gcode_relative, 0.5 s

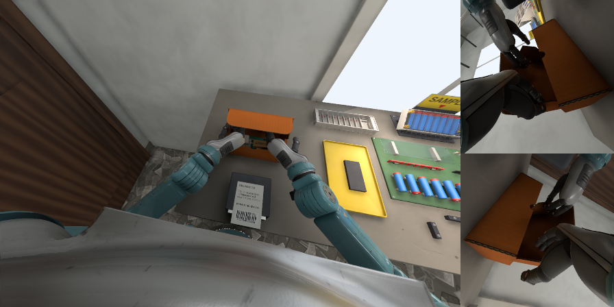R 482 -95 911, 95 -20 -25, 26 94 24, 63, tips 15 8 125, 21 85 125, 4 85 125. L 481 79 911, 95 21 -25, -27 93 -24, 0, tips 14 -37 124, 21 -49 124, 4 -54 124. Base. Camera 150 14 1304, 50 10 -86, 20 -98 0

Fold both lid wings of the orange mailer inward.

T1 G91 G1 X-26.9 Y-10.0 Z4.0 A0.0 B0.0 C0.0 S62.6
T1 M100 (thumb) -0.5 1.1 0.6
T2 M100 (thumb) 0.1 1.3 0.6
T2 M100 (index) 0.0 -1.2 1.0
